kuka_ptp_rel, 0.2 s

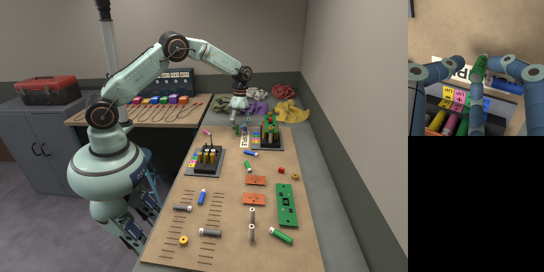R joints -34 47 72 -13 69 -28, 477 288 922, -9 -25 -96, 35 90 -26, 32, tips 0 -24 147, 20 13 147, -20 13 146. Torso joints 288. Base. Camera 570 -714 1455, -22 84 -50, 97 20 -9

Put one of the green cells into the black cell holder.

PTP_REL {A1 2.28, A2 -5.87, A3 9.94, A4 5.73, A5 -13.54, A6 -4.34}
GRIP(18.3)
SET_thumb({thumb_x 0.0, thumb_y 4.6, thumb_z -0.6})
SET_index({index_x -3.7, index_y -2.8, index_z -1.2})
SET_middle({middle_x 3.6, middle_y -2.4, middle_z -1.1})
